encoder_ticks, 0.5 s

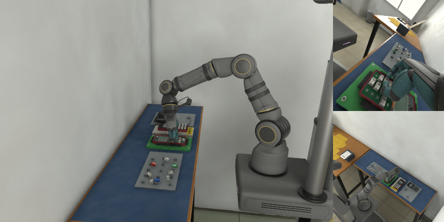R joints 30 23 22 96 24 79 -102, 423 3 27, -20 -6 -98, 3 100 -6, 4, tips 15 26 90, 15 48 92, 6 37 58. Torso joints 399. Base. Camera 277 1026 538, 17 -92 -35, -98 -18 0
2394,2315,2294,3136,2318,2941,889,4,15,26,90,15,48,92,6,37,58,399,0,0,2048

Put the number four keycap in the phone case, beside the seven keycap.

2395,2308,2297,3153,2322,2929,882,0,15,29,89,16,46,91,6,37,58,399,0,0,2048
